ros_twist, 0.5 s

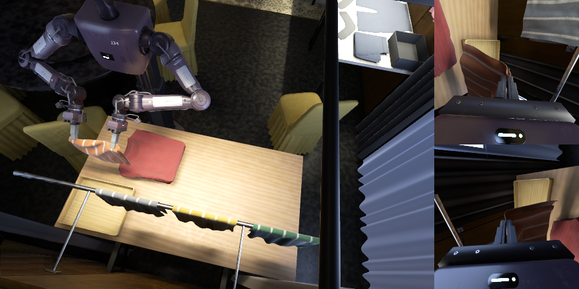R 502 -115 1176, 82 7 -57, -57 0 -82, 3. L 501 82 1177, 82 -7 -58, 58 0 82, 2. Base. Camera 929 626 2265, -45 -6 -89, -21 98 4

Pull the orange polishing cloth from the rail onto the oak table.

right_twist: {linear: {x: 0.000, y: 0.000, z: 0.000}, angular: {x: 0.00, y: 0.00, z: 0.00}}
right_gripper: {position: 0.004}
left_twist: {linear: {x: 0.000, y: 0.000, z: 0.000}, angular: {x: 0.00, y: 0.00, z: 0.00}}
left_gripper: {position: 0.000}
cmd_vel: {linear: {x: 0.000, y: 0.000}, angular: {z: 0.000}}
